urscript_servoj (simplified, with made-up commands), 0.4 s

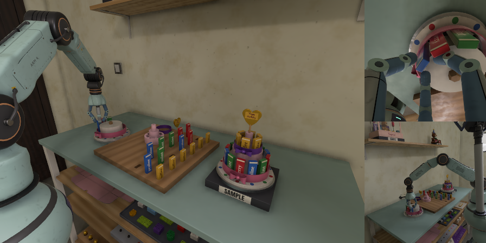R joints -36 46 76 -2 55 98, 476 361 946, -3 1 -100, 49 -87 -2, 29, tips 0 -23 147, 19 11 147, -19 12 146. Torso joints 311. Base. Camera -73 -555 1286, 79 51 -34, 55 -84 0
servoj([-0.6310, 0.8015, 1.3332, -0.0320, 0.9577, 1.7041])
rq_move(203)
set_thumb([0.000, -0.023, 0.147])
set_index([0.019, 0.011, 0.147])
set_middle([-0.019, 0.012, 0.146])
set_torso([0.311])
set_base([0.000, 0.000, 0.0000])

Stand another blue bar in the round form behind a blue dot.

servoj([-0.6166, 0.7367, 1.3715, -0.0325, 0.9851, 1.6043])
rq_move(195)
set_thumb([0.000, -0.025, 0.147])
set_index([0.021, 0.013, 0.147])
set_middle([-0.021, 0.013, 0.146])
